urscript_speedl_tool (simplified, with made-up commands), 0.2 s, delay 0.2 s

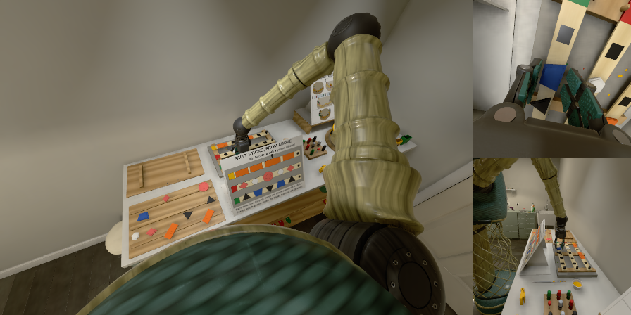R 26 752 632, 0 100 -1, -37 1 93, 43. Base. Head -27 50. Camera 820, 0 76 65, 100 0 0

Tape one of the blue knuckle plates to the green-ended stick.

speedl(in_tool([0.000, 0.000, 0.000, 0.00, 0.00, 0.00]), a=5)
rq_move(156)
set_base([0.000, 0.000, 0.00])
set_head([0.00, 0.00])
